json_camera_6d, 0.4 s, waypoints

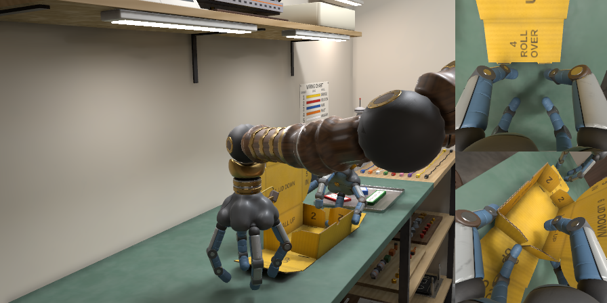R 279 179 1414, -44 75 -50, -81 -9 58, 154, tips 0 -94 179, 50 0 179, 0 80 179, -38 -6 180. L 47 261 1063, 3 99 16, 99 -6 16, 80, tips 0 49 179, 50 0 179, 0 -50 179, -49 0 179. Base. Camera 472, -3 -99 -17
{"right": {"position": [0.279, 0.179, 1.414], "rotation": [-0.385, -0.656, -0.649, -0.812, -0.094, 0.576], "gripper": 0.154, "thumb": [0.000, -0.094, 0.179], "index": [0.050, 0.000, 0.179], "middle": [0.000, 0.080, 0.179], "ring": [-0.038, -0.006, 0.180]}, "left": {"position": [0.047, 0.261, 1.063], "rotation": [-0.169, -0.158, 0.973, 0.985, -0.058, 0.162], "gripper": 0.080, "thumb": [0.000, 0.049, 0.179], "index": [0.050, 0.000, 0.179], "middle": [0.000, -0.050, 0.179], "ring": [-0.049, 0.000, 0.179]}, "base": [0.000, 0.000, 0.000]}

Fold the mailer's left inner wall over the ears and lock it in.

{"right": {"position": [0.279, 0.183, 1.413], "rotation": [-0.382, -0.664, -0.642, -0.809, -0.096, 0.580], "gripper": 0.158, "thumb": [0.000, -0.100, 0.178], "index": [0.050, 0.000, 0.179], "middle": [0.000, 0.080, 0.180], "ring": [-0.043, -0.005, 0.182]}, "left": {"position": [0.048, 0.262, 1.063], "rotation": [-0.170, -0.158, 0.973, 0.985, -0.059, 0.162], "gripper": 0.080, "thumb": [0.000, 0.050, 0.179], "index": [0.050, 0.000, 0.179], "middle": [0.000, -0.049, 0.179], "ring": [-0.050, 0.000, 0.179]}, "base": [0.000, 0.000, 0.000]}
